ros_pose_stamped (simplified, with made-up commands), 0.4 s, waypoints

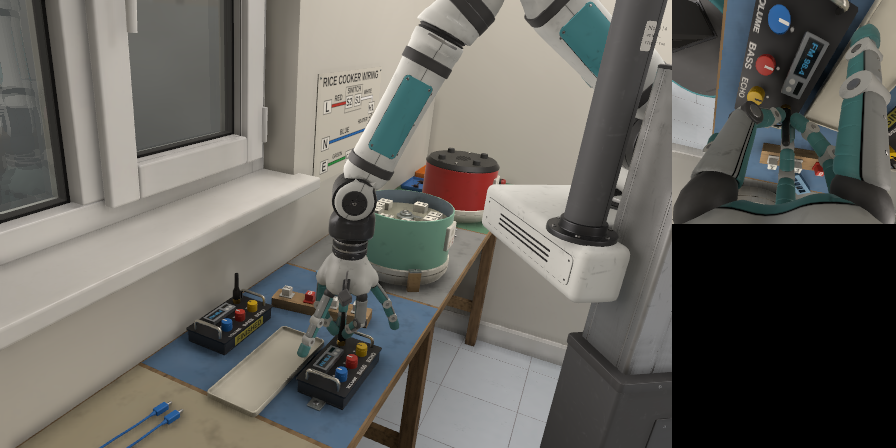R 143 454 62, 0 -1 -100, 93 36 0, 9, tips 0 -11 145, 100 -32 140, 13 7 145, -2 12 145, -92 -30 144. Base. Camera -634 648 579, 91 -19 -37, -18 -98 7
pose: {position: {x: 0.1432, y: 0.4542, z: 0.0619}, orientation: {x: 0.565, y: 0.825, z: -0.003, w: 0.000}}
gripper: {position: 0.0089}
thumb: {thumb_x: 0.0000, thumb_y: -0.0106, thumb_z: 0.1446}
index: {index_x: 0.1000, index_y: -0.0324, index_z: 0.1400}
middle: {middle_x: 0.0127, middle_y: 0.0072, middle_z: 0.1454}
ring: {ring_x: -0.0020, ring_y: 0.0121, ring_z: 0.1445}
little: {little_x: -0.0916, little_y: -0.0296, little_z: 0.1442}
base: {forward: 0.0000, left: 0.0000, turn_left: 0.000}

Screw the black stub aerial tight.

pose: {position: {x: 0.1436, y: 0.4543, z: 0.0629}, orientation: {x: 0.565, y: 0.825, z: -0.004, w: 0.001}}
gripper: {position: 0.0051}
thumb: {thumb_x: 0.0030, thumb_y: 0.0095, thumb_z: 0.1305}
index: {index_x: 0.0998, index_y: -0.0322, index_z: 0.1404}
middle: {middle_x: -0.0119, middle_y: -0.0036, middle_z: 0.1294}
ring: {ring_x: -0.0010, ring_y: -0.0096, ring_z: 0.1326}
little: {little_x: -0.0886, little_y: -0.0292, little_z: 0.1447}
base: {forward: 0.0001, left: 0.0000, turn_left: 0.000}
